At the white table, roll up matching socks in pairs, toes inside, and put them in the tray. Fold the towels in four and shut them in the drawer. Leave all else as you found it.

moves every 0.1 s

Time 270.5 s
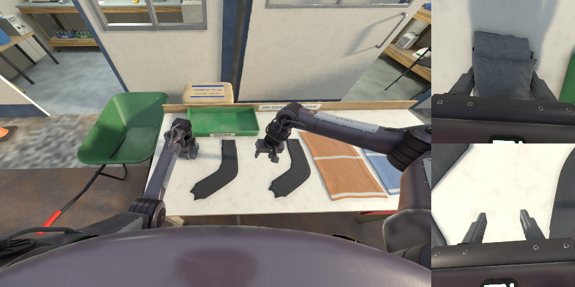C555 R558658340500600509400500504056e607563286 L462673357501600502513498599080e447619266 E500554

L499500499500500500490
hold
L499500499499500500497
hold
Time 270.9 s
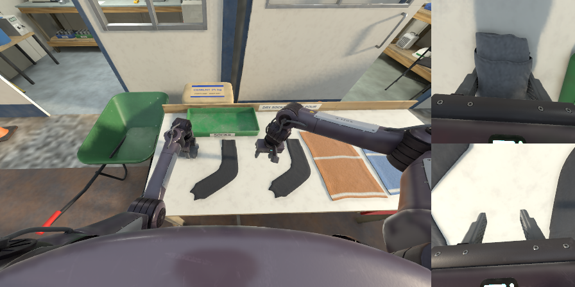C555 R558658340500600509400500504056e607563286 L462673357500600501513499599068e447618267 E500554

hold
hold
hold
L499500498500500500490
L499500498500500500490
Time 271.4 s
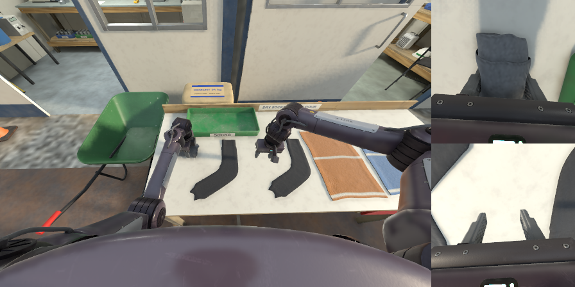C555 R558658340500600509400500504056e607563286 L462673357500600501513499599058e447618267 E500554

L499500499500500500490
L499500499500500500490
L499500499500500500490
hold
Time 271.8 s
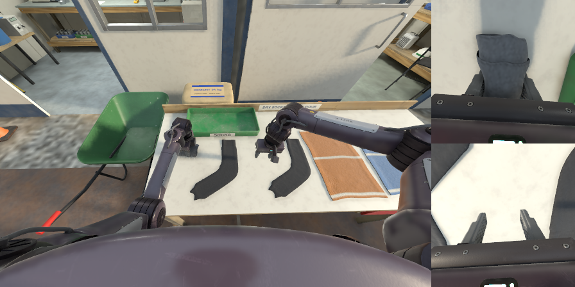C555 R558658340500600509400500504056e607563286 L462673357500600501513499599049e446618267 E500554

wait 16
L499500499500500500490
L499500499500500500490
L499500499500500500490
hold
hold
L500501499500500500490
L500501499500500500490
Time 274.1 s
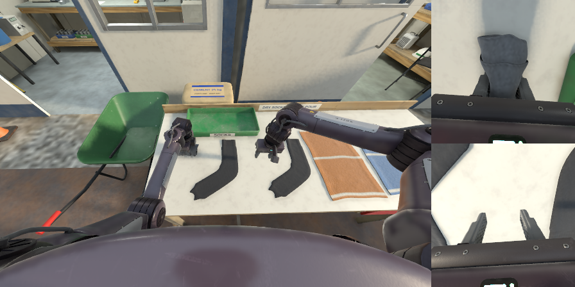C555 R558658340500600509400500504056e607563286 L462673357500600501513499599033e446618267 E500554

L499500498500500500490
hold
L499501499500500500490
L499501499500500500490
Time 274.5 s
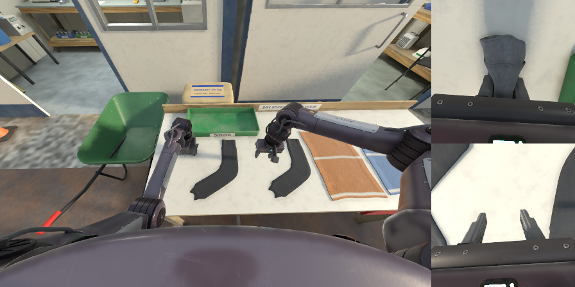C555 R558658340500600509400500504056e607563286 L462673357500600501513499599023e446618267 E500554

L499501499500500500503
hold
hold
L499499499
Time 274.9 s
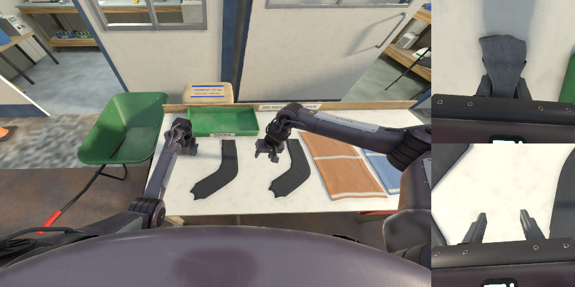C555 R558658340500600509400500504056e607563286 L462673357500600501513499599028e446618267 E500554

L499499499
hold
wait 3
L499496499
L499491499501500500500
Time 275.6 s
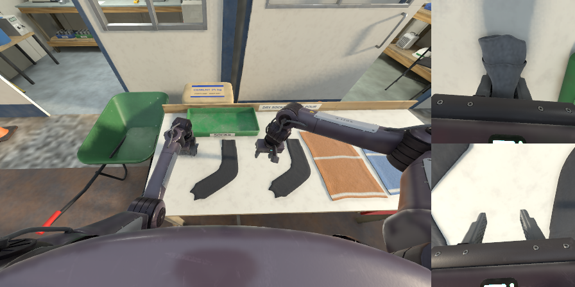C555 R558658340500600509400500504056e607563285 L462673357500600501513499599027e446618267 E500554

L500486500
L500482500501500499500
L499480501502499499500
L499481502
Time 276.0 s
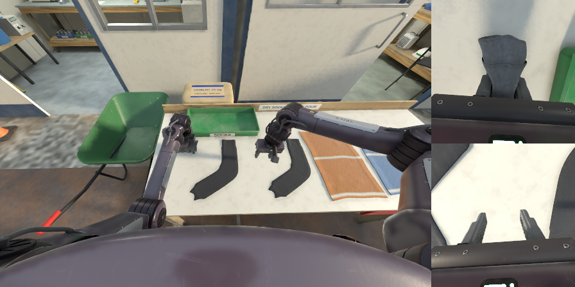C555 R558658340500600509400500504056e607563285 L462666358501600503512496599027e447619266 E500554

L499481504501498500500
L500481505502496500500
L499481505502496500500
L499482505501496500500
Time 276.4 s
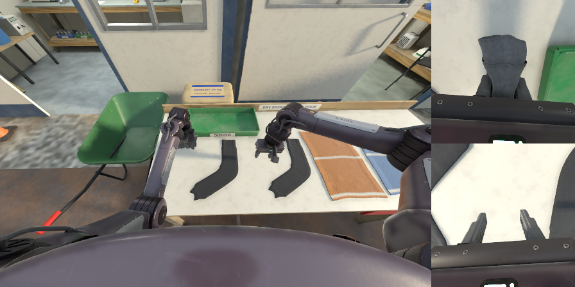C555 R558658340500600508400500504056e607563285 L462658360500600506508494600027e447618268 E500554

L499485504501497500500
L499490502501498500500
L499494501
hold
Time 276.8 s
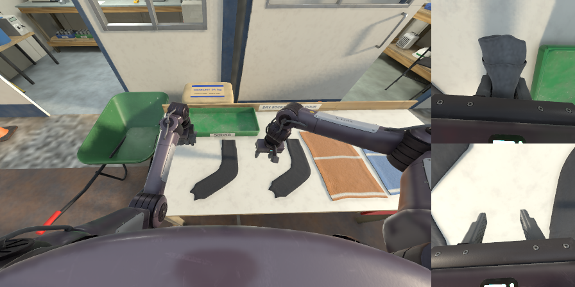C555 R558658340500600509400500504056e607563285 L462653362500600507505493600027e448617270 E500554

hold
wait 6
R499498499
Re499504501 Le501504503
Re500507501 L499498499e501508504
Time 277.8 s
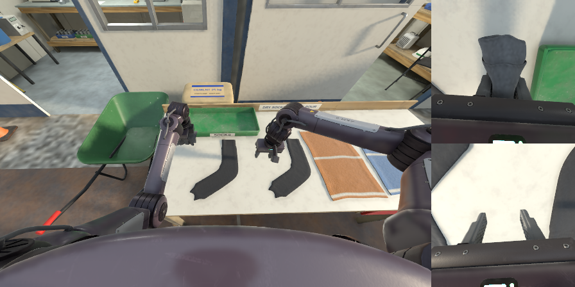C555 R558657340500600509400500504056e607563285 L462652362500600507505493600027e448617270 E500554

Re500508501 Le501511505
Re500509501 Le502512506
Re501511501 Le502514506
Re501512501 Le502515506
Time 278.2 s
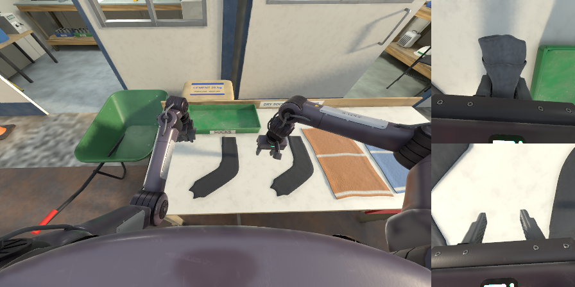C555 R558650340500600509400500504056e608560285 L462645362500600507505493600027e448616272 E500554

Re500513501 Le502515507
Re500513501 Le502515507
Re500512501 Le502514507
Re499512501 Le502513507
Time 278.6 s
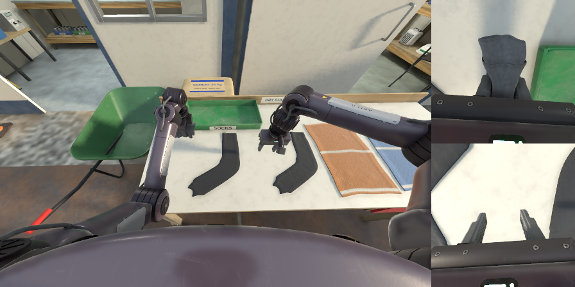C555 R558641340500600509400500504056e609556284 L462636362500600507505493600027e449614274 E500554

Re499511501 L499500499e502512507
Re499509502 Le501510506
R500500499e499507502 Le500507505
R499500499e498506502
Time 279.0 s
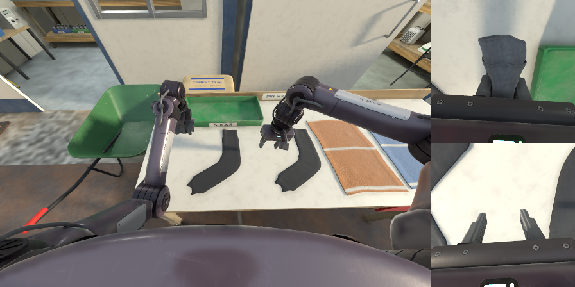C555 R558635340500600509400500504056e610554284 L462630362500600507505493600027e450613276 E500554

Re498503502 Le500502503
hold
hold
hold
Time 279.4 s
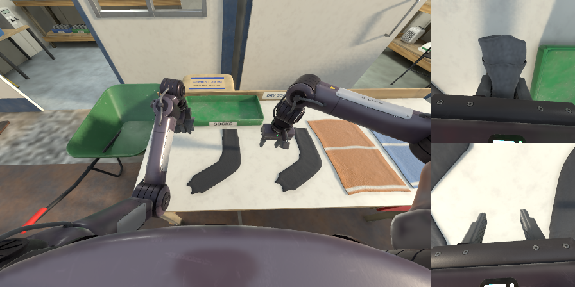C555 R558634340500600508400500504056e610554284 L462629362500600507505493600027e450612276 E500554

hold
L502500503501499499500
L504500509502499499500
L507499517503499500500
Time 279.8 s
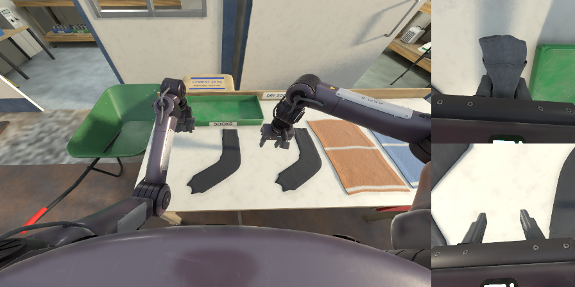C555 R558634340500600509400500504056e610554284 L463629364501600508504492600027e450612277 E500554

L511498523504499500500
L513497527505499500500
L513498529506498500500
L513498529506498500500
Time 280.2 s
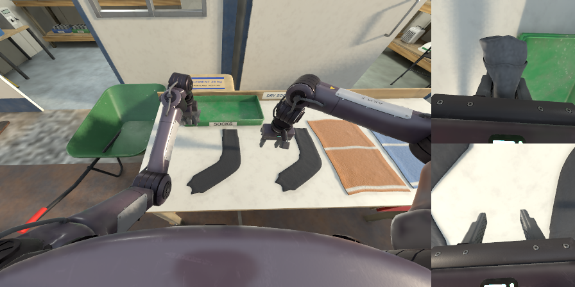C555 R558634340500600508400500504056e609554284 L469629376500599514502486599027e451606284 E500554

L513498529506499499500
L514499529506499499500
L513501529507499500500
L512503530507499500500
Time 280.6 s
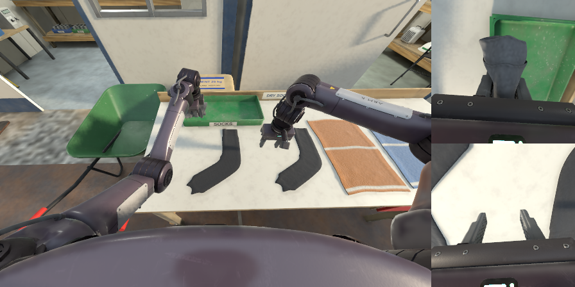C555 R558634340500600509400500504056e610554284 L475629389500597523501477597027e453598291 E500554

L512504530507500499500
L511505528507500499500
L509507524507500500500
L507509517505500500500
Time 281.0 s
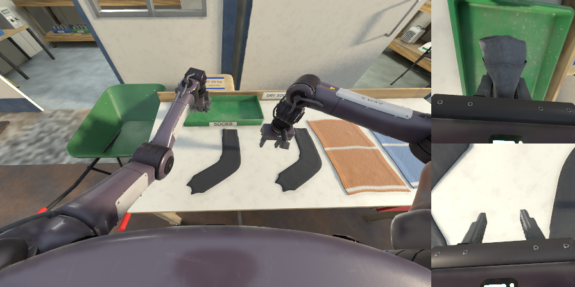C555 R557634340500600509400500504056e609554284 L480632402500595532500468595027e455589297 E500554

L504511510503500500500
L501513505
L499515501
L499515499501500499500
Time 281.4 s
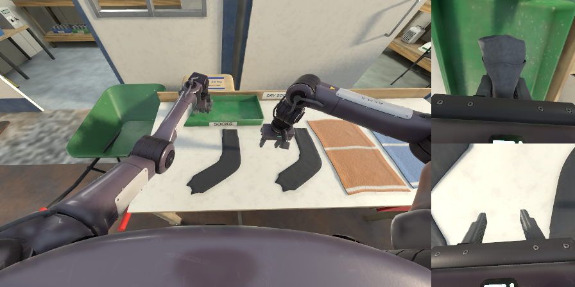C555 R557634339500600509400500504056e609554284 L482638406500594534501466594027e456585299 E500554

L499515499
L499514499
L499512499
L499509498
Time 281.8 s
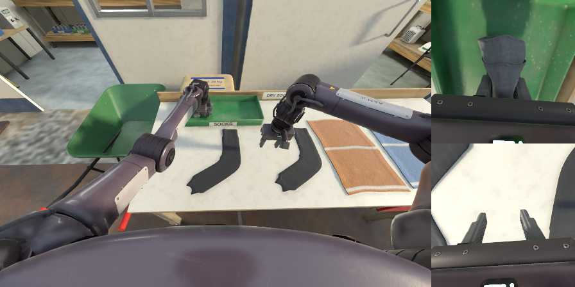C555 R557634340500600509400500504056e610554284 L482645406501594534500466594027e456584300 E500554

L499505498
hold
L499499497
hold
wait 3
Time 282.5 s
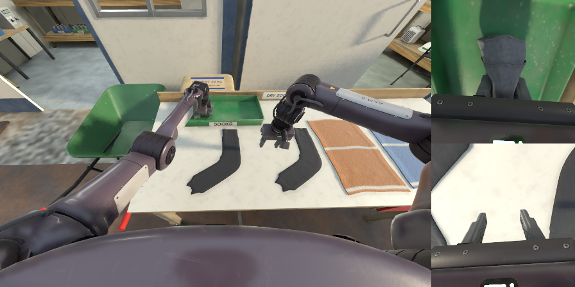C555 R557634340500600509400500504056e609554284 L482647407501594534500466594027e457583300 E500554

L498498495
hold
hold
hold
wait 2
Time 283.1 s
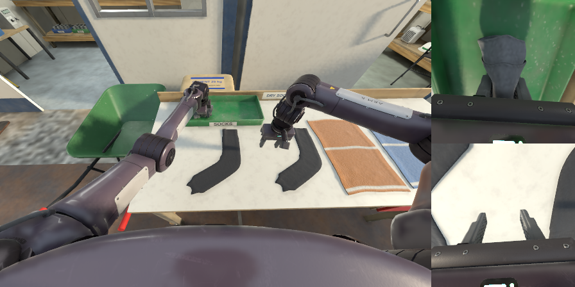C555 R557634340500600509400500504056e609554284 L482646406501594534500466594027e456584300 E500554

hold
L498498498500500500523
L498497499
hold
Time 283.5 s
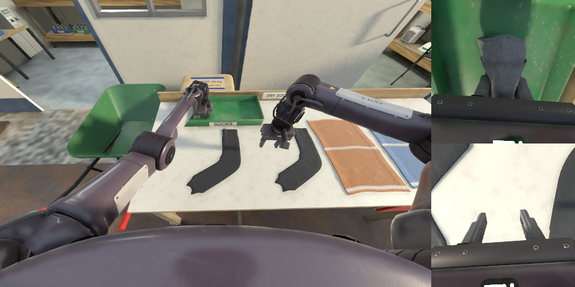C555 R557634340500600509400500504056e610554284 L482646407501594534500466594038e457583300 E500554

hold
hold
hold
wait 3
L498495496500501501530
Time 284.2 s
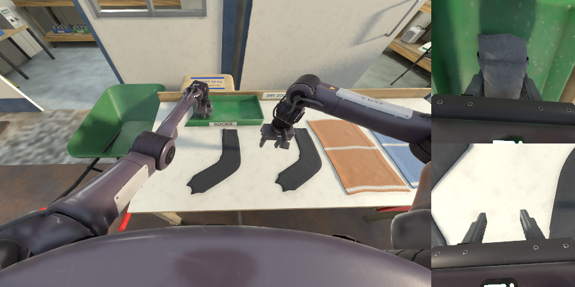C555 R557634339500600509400500504056e609554284 L482646406500594534501466594050e457583300 E500554

L499493496
hold
hold
L498498497
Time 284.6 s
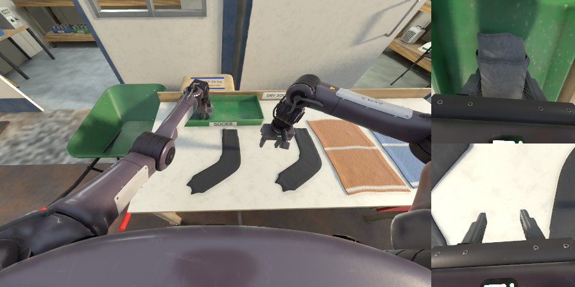C555 R557634340500600509400500504056e610554284 L482645406500594534502466594066e456583300 E500554

hold
hold
hold
hold
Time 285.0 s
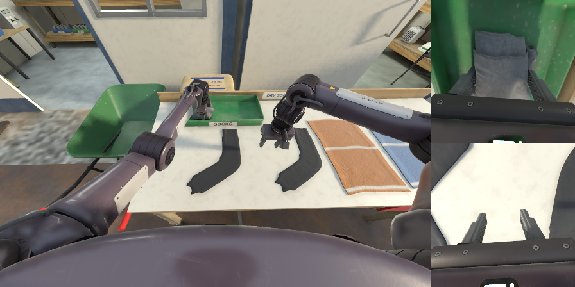C555 R557634340500600509400500504056e609554284 L482645406500594534502466594080e456583300 E500554

hold
hold
L499495496
L499490494
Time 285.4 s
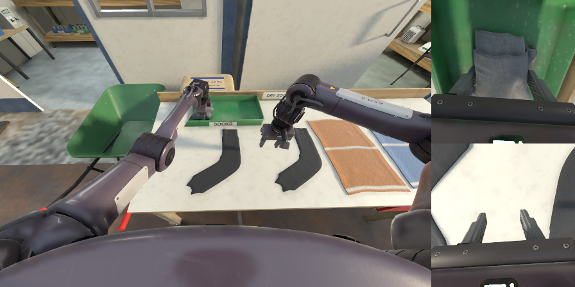C555 R557634339500600508400500504056e609554284 L482643406500594534502466594080e456584300 E500554

L498484493
L498479492
L499477491
L499477491501499499500
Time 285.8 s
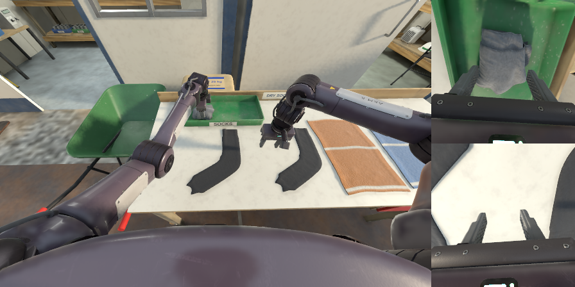C555 R557634340500600508400500504056e610554284 L482635403500594535501465594080e455589297 E500554

L499478489502499499500
L499479487502500500500
L499480486503500500500
L499482486504500500500
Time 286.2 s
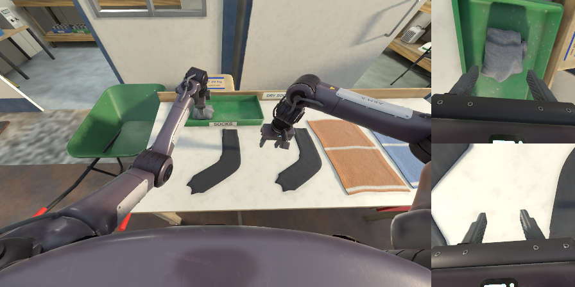C555 R557634340500600508400500504056e609554284 L482626398500592539500461592080e453595293 E500554

L499487488503500500500
L499491492
L499496495501500500500
hold
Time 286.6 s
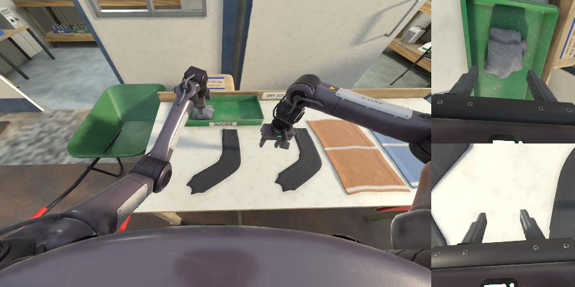C555 R558634340500600508400500504056e609554284 L482623395500591541501459591080e452599291 E500554

hold
hold
L499499499
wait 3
R499497499 L499497499
R499492499e498494502 L499492499e503490502
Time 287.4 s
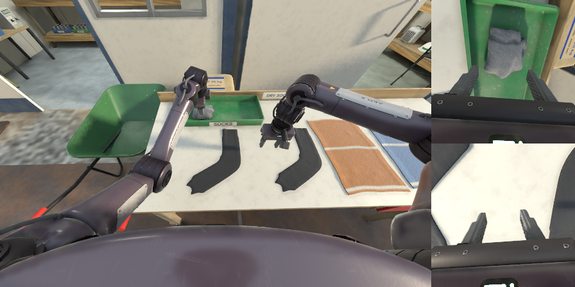C555 R557634340500600508400500504056e609553284 L482623395500591541501459591080e452599291 E500554

R499486499e498487502 L499486498e503483501
R499480498e498481502 L499480498e501478501
R499476498e498479502 L499476498e501476503
R499473499e498478502 L499473499e501475504
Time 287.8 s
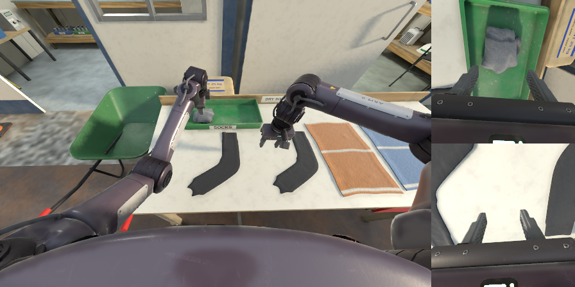C555 R557633339500600509400500504056e610554284 L481622395500591541501459591080e452599291 E500554

R499475499e498479502 L499476499e501476503
R499478499e498480502 L499478499e501476502
R499478499e498480502 L499478499e501476502
R499478499e498479502 L499478498e501476502
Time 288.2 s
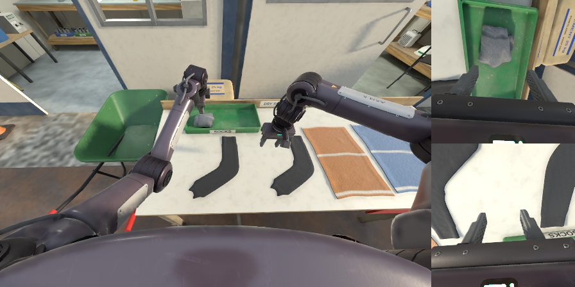C555 R557632339500600508400500504056e610553284 L482621395500591541501459591080e452599291 E500554

R499477499e498479502 L499477498e501476502
R499479499e498479502 L499478499e501476502
R499479499e498480502 L499479499e501476503
R499479499e498480502 L499480499e501477502
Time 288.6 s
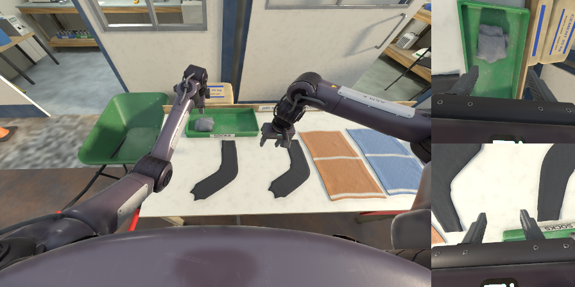C555 R557632340500600509400500504056e610553284 L482621395500591541501459591080e452599291 E500554

R499480498e498481502 L498480499e501477502
R499480498e498481502 L499480498e501477502
R499482499e498481502 L499482498e501477501
R499488499e498485502 L499488498e501482501
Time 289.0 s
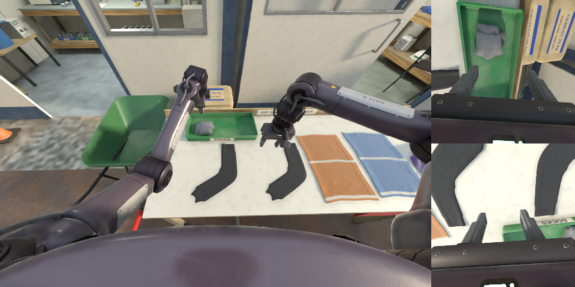C555 R557633339500600509400500504056e610554284 L482622395500591541501459591080e452599290 E500554

hold
hold
L498499499
hold
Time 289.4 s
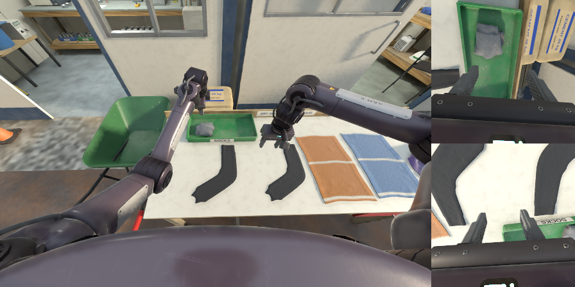C555 R557634339500600508400500504056e609554284 L482623395500591541501459591080e452599290 E500554

hold
R497500499500500500495 L499501493499499500460
R496502501e494498507 L499504487498499499460
R493506504501500500500e492500508 L499508479496498498460
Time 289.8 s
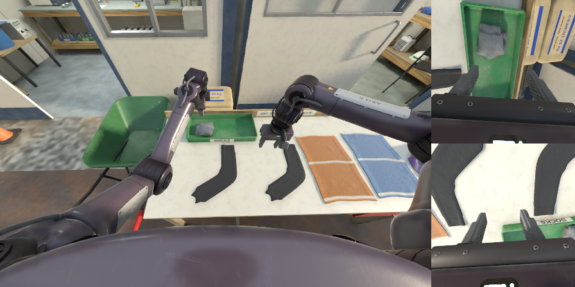C555 R557635340500600508400500504056e609553285 L482624393500592540500460592080e452601289 E500554

R489508507e490502510 L499512471494496498500
R486511508501500500495 L499515464493495498470
R486512509 L498518460493495497500
R486512509502499500495 L498516459493494497500
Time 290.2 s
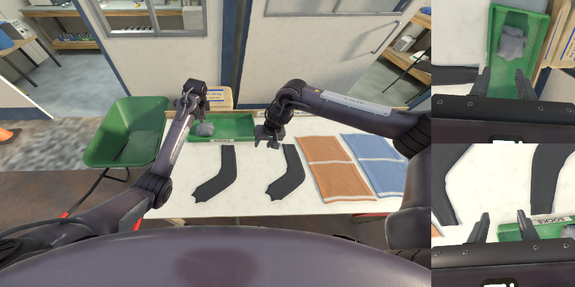C555 R552640344500600509400500504045e604555289 L481631378502595531492469595040e451609280 E500554

R485513509 L499517458492494497500
R485513509 L500517459492495497500
R486513509501500499500 L499518459491495497500
R485513510502500499500 L499518459491494497500
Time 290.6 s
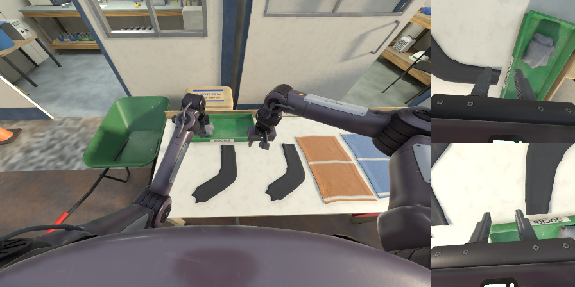C555 R546646349500599511400500503040e598558294 L481639361504598519483482597037e451616269 E500554

R485512510502500500500 L499517459492494497500
R486513509501500500497 L499517458492495498500
R486513509501500500500 L500518458492495498500
R484513509502500500500 L500519460493494498500
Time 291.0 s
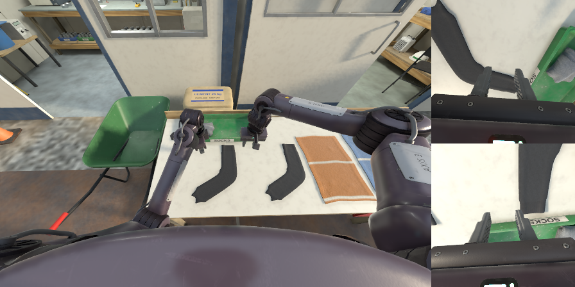C555 R540653354501599513400500503040e592562298 L482647343506599508474494596037e450622257 E500554

R483515510 L500520461494494499500
R482516510 L501521462496494500500
R480517510502499500500 L501522463498493501500
R479517510 L501523464498492502500
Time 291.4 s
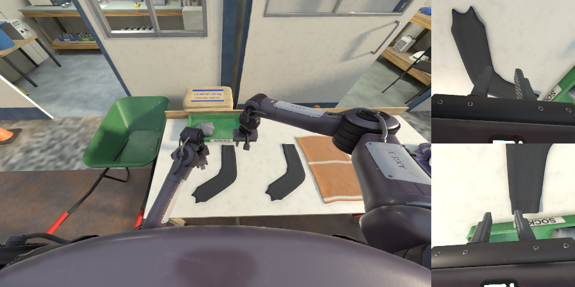C555 R532660358501599515400500503037e583566301 L482656326506600503464500593037e446625243 E500554

R479517510 L500524465498493502500
R480518510501500500500 L501524465499493502500
R481518509502500500500e472508506 L501523466499493503500
R483518508 L501523469499494502500
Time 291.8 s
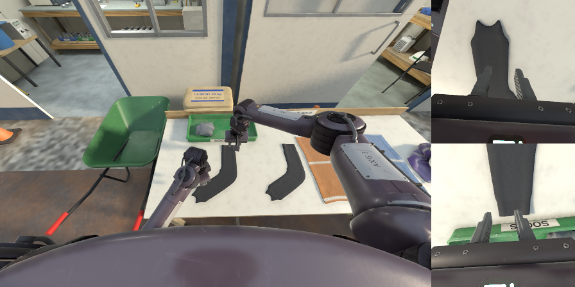C555 R523669363501599516400500502037e571570304 L483667311502600501454500589037e438626232 E500554

R486517507 L501522475499495501500
R490517504501500500500 L501521483499496501500
R495518502 L501520490
R499518500 L501519495
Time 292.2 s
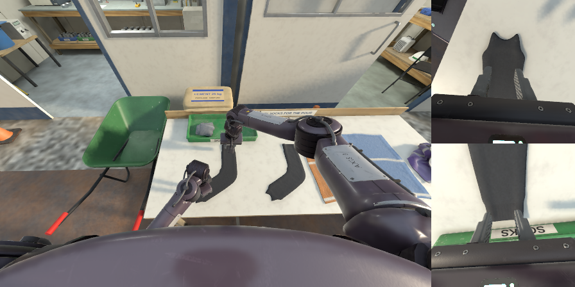C555 R519677366501599517400500502037e563575305 L483677304500600500449500586037e435625227 E500554

R500517499 L501518498
R500515499 L500516499
R499513499 L500514499
R500509498 L499510499
